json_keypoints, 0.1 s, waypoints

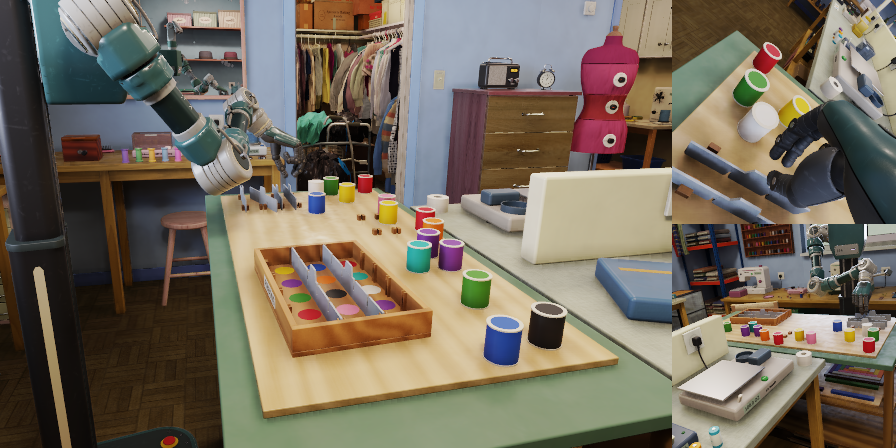R 506 155 97, 12 -2 -99, 98 -14 12, 10, tips 15 35 125, 24 59 125, 6 60 126, -10 40 66, -22 39 60. Base. Camera 45 -1166 369, 40 87 -29, 91 -41 1
{"arm": {"points": [491.6, 157.0, 216.0, 491.4, 156.8, 95.1, 520.5, 152.8, 98.7], "thumb": [15.4, 34.8, 124.6], "index": [23.9, 59.1, 125.1], "middle": [6.0, 59.5, 125.5], "ring": [-9.7, 40.0, 66.1], "little": [-21.6, 38.6, 59.5]}, "base": [0.0, 0.0, 0.000]}

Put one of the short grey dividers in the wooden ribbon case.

{"arm": {"points": [492.5, 156.3, 202.7, 492.6, 156.5, 81.9, 521.1, 152.6, 85.3], "thumb": [15.4, 34.9, 124.6], "ring": [-9.8, 40.4, 65.3], "little": [-21.3, 38.6, 59.0]}, "base": [-0.2, -0.2, 0.000]}
